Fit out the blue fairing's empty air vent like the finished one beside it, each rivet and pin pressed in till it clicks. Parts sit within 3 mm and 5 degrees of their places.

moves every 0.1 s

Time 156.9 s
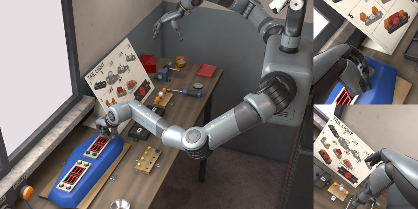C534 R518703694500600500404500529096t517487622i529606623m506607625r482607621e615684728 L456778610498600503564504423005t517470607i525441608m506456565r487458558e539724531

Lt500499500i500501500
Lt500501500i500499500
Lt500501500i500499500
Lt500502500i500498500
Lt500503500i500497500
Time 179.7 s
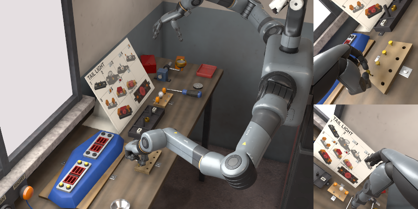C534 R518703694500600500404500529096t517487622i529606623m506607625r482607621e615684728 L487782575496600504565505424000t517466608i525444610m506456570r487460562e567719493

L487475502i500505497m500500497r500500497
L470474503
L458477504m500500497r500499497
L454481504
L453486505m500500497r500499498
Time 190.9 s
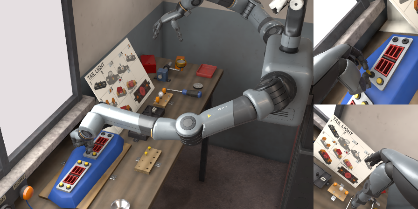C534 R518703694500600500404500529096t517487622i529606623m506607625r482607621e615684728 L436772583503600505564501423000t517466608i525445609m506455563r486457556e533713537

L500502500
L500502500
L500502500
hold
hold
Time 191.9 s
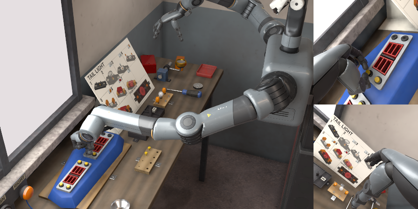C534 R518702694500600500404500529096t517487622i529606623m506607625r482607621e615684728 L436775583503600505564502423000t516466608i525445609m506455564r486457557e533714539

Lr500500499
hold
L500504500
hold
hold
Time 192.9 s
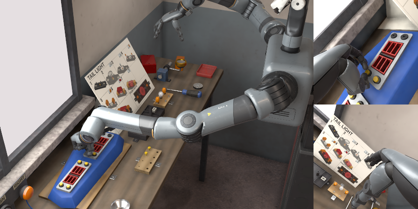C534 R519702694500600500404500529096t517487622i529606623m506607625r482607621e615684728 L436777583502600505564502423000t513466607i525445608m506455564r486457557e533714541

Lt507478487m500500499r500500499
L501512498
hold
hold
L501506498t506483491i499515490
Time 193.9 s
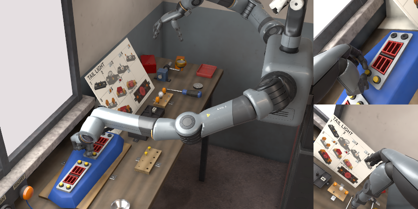C534 R518702694500600500404500529096t517487622i529606623m506607625r482607621e615684728 L436777583503600504564501423001t512467607i525444608m506455563r486457556e533715540

L501492500t501506500i501493500m500500502r500501502
L504487501t503503501i501493501m500500506r500501505e502496484
L515488502t504502501m500502507r500502506e509501469
L528494504500500501500m500501507r500502506
L541499506t502500500m500500506r500501505
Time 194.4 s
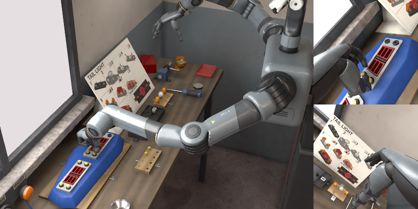C534 R518703694500600500404500529096t517487622i529606623m506607625r482607621e615684728 L444772584502600504565502424008t516471608i525437609m506457572r487460563e537716527

L549501508500500501500r500500504
L553502510500501502500
L554502511
L552504511500501501500
L552506510500500501500
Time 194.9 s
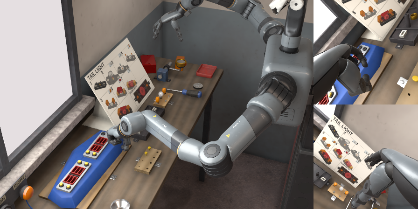C534 R518703694500600500404500529096t517487622i529606623m506607625r482607621e615684728 L473774589498600504564504424008t517471608i525437609m506456574r487460566e551719506

L552508509500500501500
L550510509
L539514507500501501500
L527518505
L514518503
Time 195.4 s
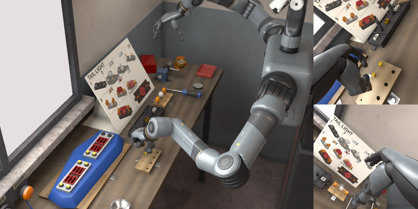C534 R518702694500600500404500529096t517487622i529606623m506607625r482607621e615684728 L494781592496600504564506424008t517471608i525437609m506456574r487460566e563724498

L505517501
L501514500
L500510499
L500505500
hold
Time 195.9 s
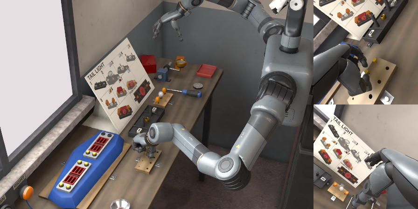C534 R518703694500600500404500529096t517487622i529606623m506607625r482607621e615684728 L494786592497600504564505423008t517471608i525437609m506456574r487460566e564727499

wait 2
Lt501495500i500505500
hold
Li499505500
Lt500498500i500505500
L500500501t500498500i500505500
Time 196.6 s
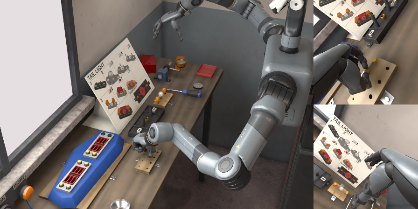C534 R518703694500600500404500529096t517487622i529606623m506607625r482607621e615684728 L494786592497600504564505423000t518466608i525443609m506456574r487460566e564727499

Lt500501500i500501500
L500500500t500499499i500501499
Lt501497498i500503498m500500497r500500497
L500497500
L500491500t501495498i500505497m500500497r500500497
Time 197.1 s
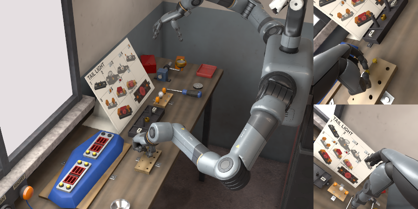C534 R518703694500600500404500529096t517487622i529606623m506607625r482607621e615684728 L494786592497600504564505423000t517466607i525444609m506456572r487460564e564726499

L499484500m500500497r500500497
L498478502m500500497r500500497
L489475506m500500497r500500497
L475475512m500500497r500500497
L464477516
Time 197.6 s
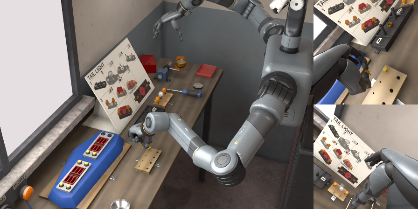C534 R518702693500600500404500529096t517487622i529606623m506607625r482607621e615684728 L489775595496600504564505423000t517466607i525444609m506456568r487460560e559723501

L459481518m500500497r500499498
L458486519
L458490519
L460494518m500499498r500499499
L463498517501499501500
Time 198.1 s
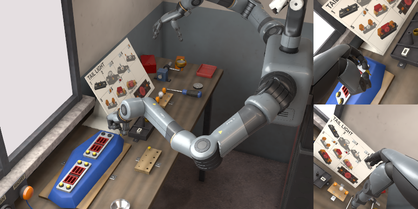C534 R518703694500600501404500529096t517487622i529606623m506607625r482607621e615684728 L466768605497600504564505423000t517466607i525444609m506456564r487459557e544721518

L469502514
L477503510
L486502506
hold
L499500499
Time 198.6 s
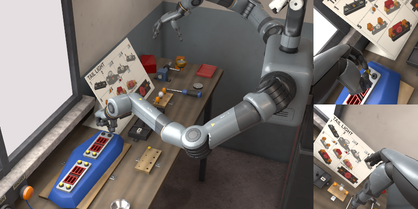C534 R518703694500600500404500529096t517487622i529606623m506607625r482607621e615684728 L455768610497600504564505424000t517466607i525444609m506455563r487458557e539721529

L500500499
L500500500500500500500
L500500500
hold
L500500500501500499500
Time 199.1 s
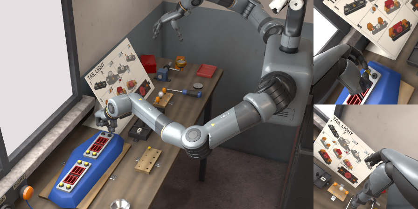C534 R518703694500600500404500529096t517487622i529606623m506607625r482607621e615684728 L455769610497600504564505424000t517466607i525444609m506455563r487458557e539721529

L501502500503500497500
L501503501504500497500e499498500
L500503500
L499502500
L500504500
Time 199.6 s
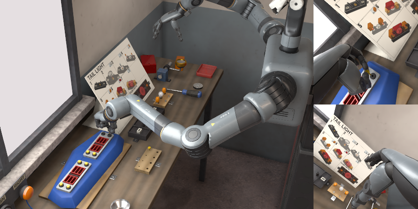C534 R518703694500600500404500529096t517487622i529606623m506607625r482607621e615684728 L455770611500600508564506424000t517466607i525444609m506455563r487458557e538720529

L501504500
L501504500
L500503500
L500502500
L500502500
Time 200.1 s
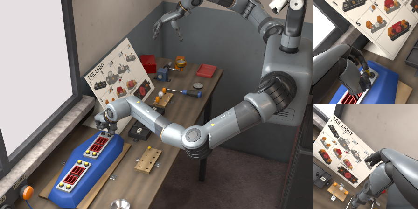C534 R518703694500600500404500529096t517487622i529606623m506607625r482607621e615684728 L456772611500600508564506424000t517466607i525444609m506455563r487458557e539721529

L500503500
hold
hold
hold
L500503500t501493497i500508496m500500501r500499500
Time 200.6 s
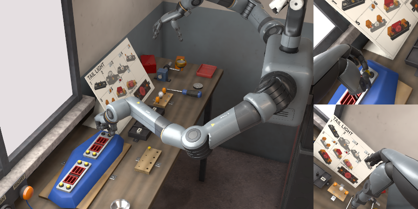C534 R518703694500600500404500529096t517487622i529606623m506607625r482607621e615684728 L456773611500600508564506424000t517466607i525444609m506455563r487458557e539721529

L500506500t501490496i499510495
L500508499
L500510499i499510494
L500509499m500500499
hold
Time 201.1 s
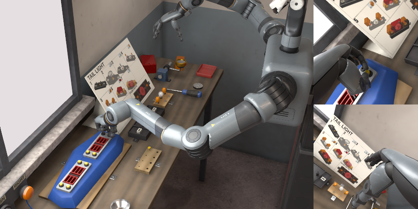C534 R518702694500600500404500529096t517487622i529606623m506607625r482607621e615684728 L455775611500600508564507424000t516466607i525445609m506455564r486457557e539722530

hold
L500508499t503484492i499515490m500500501
L500511499t505478488i499520485
L501514499499500499500
L500517499
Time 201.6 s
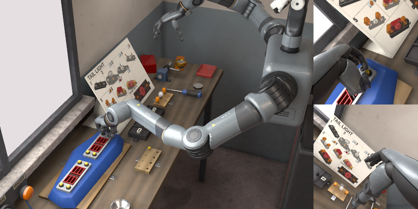C534 R519702693500600500404500529096t517487622i529606623m506607625r482607621e615684728 L456776611499600508564507424000t516466607i525444609m506455564r486457557e539723530

Lm500500499
hold
hold
L500507498t502488495i499511494
L500502498t500499500i500501500m500500501
L500501499t500501500i500499500
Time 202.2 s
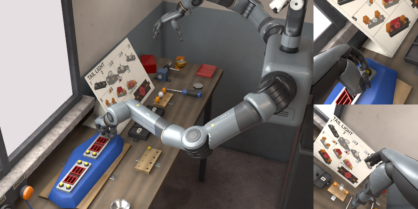C534 R518703694500600500404500529096t517487622i529606623m506607625r482607621e615684728 L455776611500600508564506424000t516466607i525445609m506455564r486457557e539723531

Lt500502500i500498500
L501500499t500503500i500497500
L501498499t500504500i500497500
L501492500t500504500i500493500m500501504r500501504
L503487499t501502500m500501507r500501505
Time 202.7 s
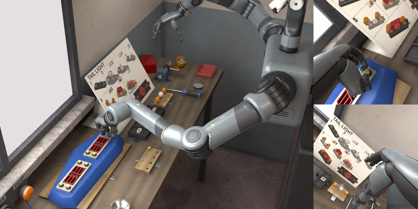C534 R518703694500600500404500529096t517487622i529606623m506607625r482607621e615684728 L456774611500600508564506424008t516471607i525438609m506456567r487458559e539722530

L513488497m500501507r500501505
L525493494499500501500i500499500m500500506r500501505
L537498491r500501504
L545502490499500501500m500500502r500501503
L548505489m500500501r500501502
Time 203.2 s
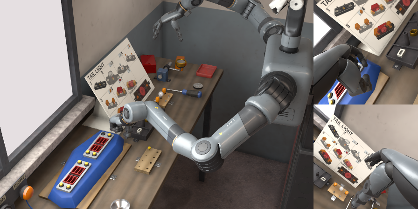C534 R518703693500600500404500529096t517487622i529606623m506607625r482607621e615684728 L474772606498600506565506424009t517471607i526436609m506456574r487459566e546724517

L548507489499500500500m500500501
L547509490498501501500
L545513491e523502477
L535517492499500500500
L523520494
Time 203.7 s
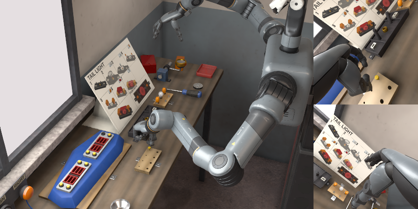C534 R518702693500600500404500529096t517487622i529606623m506607625r482607621e615684728 L496779601496600505565506424009t517471607i526436609m506456575r487460567e559726503

L511519497
L504516500
L501513500
L500510500
L500505500
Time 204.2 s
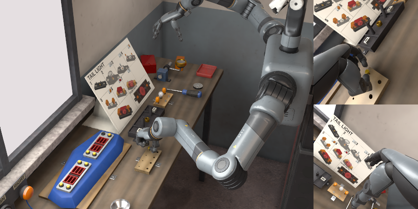C534 R518703694500600500404500529096t517487622i529606623m506607625r482607621e615684728 L498786600497600505564506424009t517471607i526436609m506456575r487460567e562730503

hold
hold
Lt500496500i500505500
hold
Li500505500
Lt500498500i500505500
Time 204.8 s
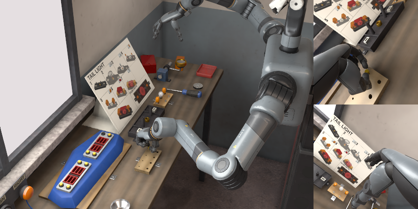C534 R518703694500600500404500529096t517487622i529606623m506607625r482607621e615684728 L498786600497600505564506424002t517467607i525441609m506456575r487460567e563730503

Lt500498500i500505500
Lt500498500i500505500
Lt500501500i500501499
Lt501498499i500502498m500500499r500500499
Lt501497498i500503497m500500497r500500497
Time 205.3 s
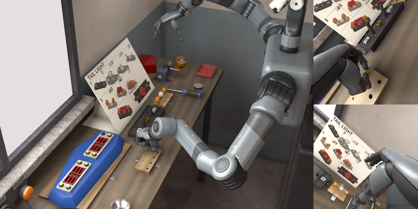C534 R518703694500600500404500529096t517487622i529606623m506607625r482607621e615684728 L498786600497600505565506424000t517467607i525445609m506456574r487460566e563730503

Lt501495498i500504498
L500497501m500500497r500500497
L500490501m500500497r500500497
L498482501m500500497r500500497
L495476502i500505498m500500497r500500497
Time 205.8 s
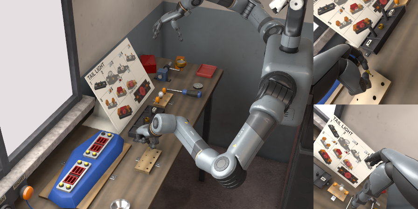C534 R518703694500600500404500529096t517487622i529606623m506607625r482607621e615684728 L497781601497600505565506424000t517467607i525445609m506456569r487460561e562728503

L483474505
L466475509m500500497r500499497
L453478511
L449482513m500500497
L448486513r500499499
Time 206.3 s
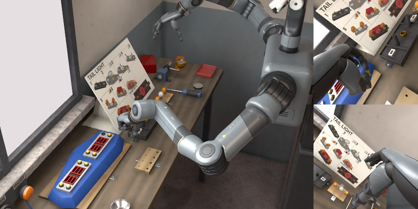C534 R518703694500600500404500529096t517487622i529606623m506607625r482607621e615684728 L476769606497600504564505424000t517467607i525445609m506456565r487459558e549723512

L448490512
L451495511m500499499r500499499
L455499511
L462502509
L471503507
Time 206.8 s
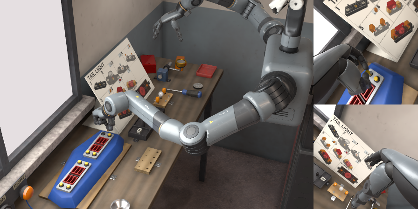C534 R518703694500600500404500529096t517487622i529606623m506607625r482607621e615684728 L452768612498600504564504423000t517467607i525445609m506455564r486458557e537719532

L482502504
hold
hold
hold
hold
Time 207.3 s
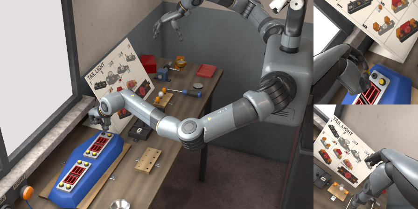C534 R518702693500600500404500529096t517487622i529606623m506607625r482607621e615684728 L449768613497600504564505423000t517467607i525445609m506455564r486458557e535718536

L500502500
L499504501501500500500
L499505502
L500505501
L500505500
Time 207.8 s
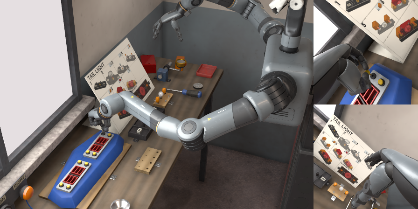C534 R518703694500600500404500529096t517487622i529606623m506607625r482607621e615684728 L448770613497600505564506423000t517467607i525445609m506455564r486458557e535719537

L500505499
L500504500
L500503500
L500502500
L501502500
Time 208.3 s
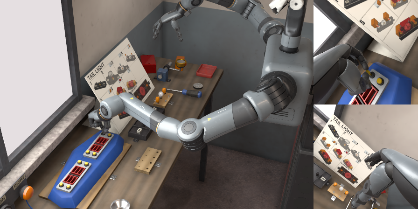C534 R518703694500600500404500529096t517487622i529606623m506607625r482607621e615684728 L448772613497600505564506423000t517467607i525445609m506455564r486458557e536720538

L501503500
hold
hold
hold
L500504499t501493497i500507496
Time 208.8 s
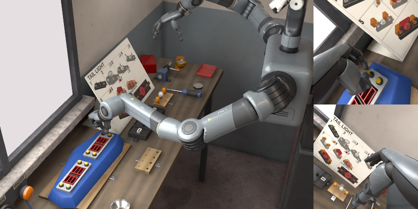C534 R518703694500600500404500529096t517487622i529606623m506607625r482607621e615684728 L448773613497600505564506423000t517467607i525445609m506455564r487458557e536720538

L499507499500500499500t501490496i499509494
L500509499
L500511500r500499500
L500510500
hold
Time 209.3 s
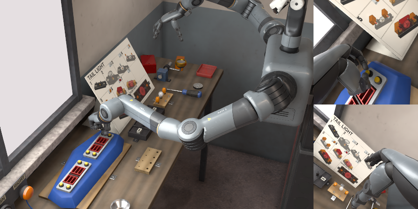C534 R518702694500600500404500529096t517487622i529606623m506607625r482607621e615684728 L448775614497600505564505423000t516467607i525445609m506455564r486457556e536721539

hold
L500509499t503487494i499511493
L500513499t504481490i499517488
L500515499t505478488i499519486
L500518499
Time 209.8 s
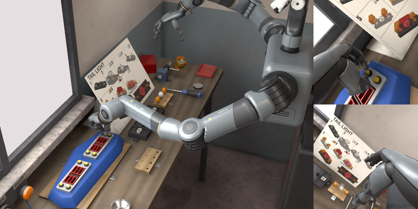C534 R519702693500600500404500529096t517487622i529606623m506607625r482607621e615684728 L448776614497600505564506423000t516467607i525445609m506455564r486457556e536721540

Li499520485
hold
hold
hold
L500507498t503488495i499511494
L500502498t500501500i500501500
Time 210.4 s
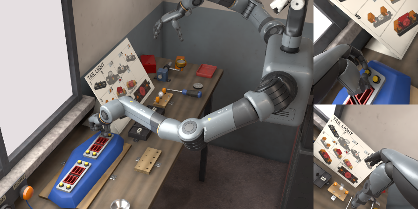C534 R518702694500600500404500529096t517487622i529606623m506607625r482607621e615684728 L448777614497600505564505423000t515467607i525445608m506455564r486457557e536721540

L500501498i500499500
Lt500502500i500498500
L501500499t500503500i500497500e499497498
L500498500t500504500i500497500
L500493500t501509501i501489500m500501504r500502504
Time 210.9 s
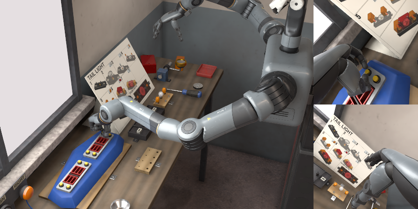C534 R518702693500600500404500529096t517487622i529606623m506607625r482607621e615684728 L448776613498600505564505423006t515471607i525442608m506455564r486457557e536721539

L500487500t501512501i501485501m500500506r500503506
L500479500t502516503i502482501m500500506r500502507
L503473499t501517510i501483508m500500506r500501506
L513468495t500515514i501483515m500501505
L524466491t500511512i501491513r500500502
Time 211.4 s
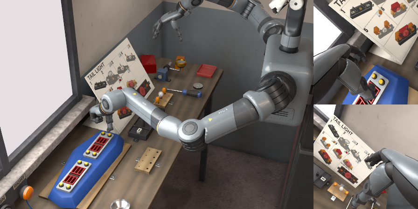C534 R518703694500600500404500529096t517487622i529606623m506607625r482607621e615684728 L452763612497600505564505424044t516495620i527412621m506456573r487460566e536717533

L534471487i500494507m500500502
L541479485i500498502r500500501
L544483484
L543485484e519492463
L535488487
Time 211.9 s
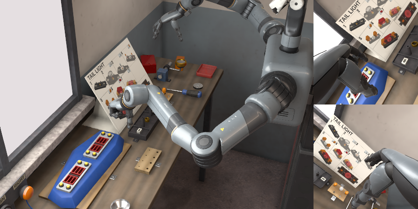C534 R518702693500600500404500528096t517487622i529606623m506607625r482607621e615683728 L474752603497600505565506424049t517498624i528410625m506456575r487460567e544715512

L526492491
L514496495
hold
hold
L500501501500501500500
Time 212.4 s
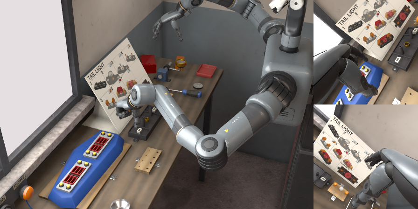C534 R518703694500600500404500529096t517487622i529606623m506607625r482607621e615683728 L479750602498600505564505424049t517498624i528410625m506456575r487460567e548714507

hold
hold
L500499500
hold
hold
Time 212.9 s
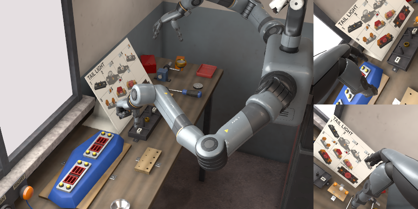C534 R518703694500600500404500529096t517487622i529606623m506607625r482607621e615683728 L479750602497600505564505423049t517498624i528410625m506456575r487460567e548714507

hold
hold
hold
hold
hold
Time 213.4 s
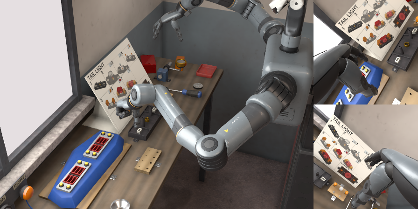C534 R518703694500600500404500529096t517487622i529606623m506607625r482607621e615683728 L479750602497600505564505423049t517498624i528410625m506456575r487460567e548714507

done
